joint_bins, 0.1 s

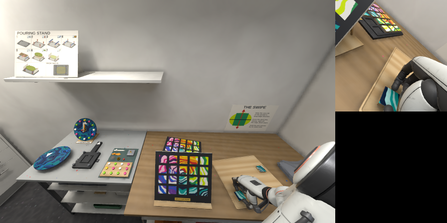R joints 60 14 137 59 43 -143, 367 -266 23, 0 -1 -100, 98 18 0, 22, tips 24 37 155, 24 97 157, 9 62 98, -14 58 87, -30 57 79. Torso joints 500. Base. Camera 31 157 792, 87 2 -50, 3 -100 0

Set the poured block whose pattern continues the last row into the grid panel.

122 127 125 119 133 133 13 128 128 128 128 128 128 128 128 127 128 128 127 128 128 127 128 128 128 128
